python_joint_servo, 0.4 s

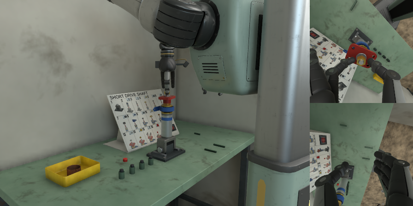R joints 132 53 -133 120 -72 17 -61, 457 -308 279, 0 0 -100, -85 -53 0, 63, tips 0 -41 144, 23 40 146, 0 40 146, -23 39 147. L joints 118 10 -106 106 -71 24 148, 449 -11 303, -2 0 -100, -79 62 1, 29, tips 0 24 145, 23 -102 129, 0 -23 147, -23 -101 131. Torso joints 751. Base. Camera -437 635 423, 83 -54 -16, -55 -84 0
right.servo_j([2.311, 0.928, -2.322, 2.095, -1.251, 0.294, -1.071])
right.gripper.move(0.063)
right.move_thumb(0.000, -0.041, 0.144)
right.move_index(0.023, 0.040, 0.146)
right.move_middle(0.000, 0.040, 0.146)
right.move_ring(-0.023, 0.039, 0.147)
left.servo_j([2.053, 0.173, -1.858, 1.845, -1.241, 0.421, 2.579])
left.gripper.move(0.029)
left.move_thumb(0.000, 0.024, 0.145)
left.move_index(0.023, -0.102, 0.129)
left.move_middle(0.000, -0.023, 0.147)
left.move_ring(-0.023, -0.101, 0.131)
torso.move(0.751)
base.move(0.000, 0.000, 0.000)

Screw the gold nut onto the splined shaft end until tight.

right.gripper.move(0.064)
right.move_thumb(0.000, -0.042, 0.145)
right.move_ring(-0.023, 0.040, 0.147)
left.servo_j([2.054, 0.176, -1.859, 1.844, -1.242, 0.422, 2.571])
left.move_middle(0.000, -0.022, 0.147)
left.move_ring(-0.023, -0.103, 0.129)
